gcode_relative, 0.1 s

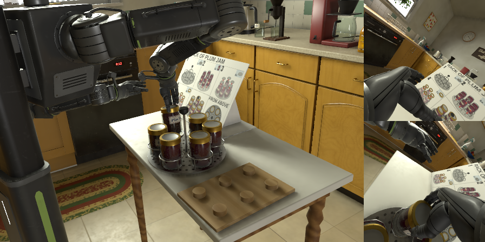R 395 -101 142, -6 -18 -98, 71 69 -17, 60, tips 13 6 105, 17 77 105, 4 79 106, -10 75 102, -23 73 92. L 458 86 175, 78 -60 -17, -60 -80 1, 81, tips 13 10 103, 18 -89 104, 3 -89 105, -10 -90 102, -23 -87 86. Base. Camera -354 -848 532, 68 62 -39, 65 -75 -7

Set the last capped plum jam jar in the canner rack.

T1 G91 G1 X0.4 Y0.9 Z0.0 A0.5 B-0.1 C0.0 S44.1
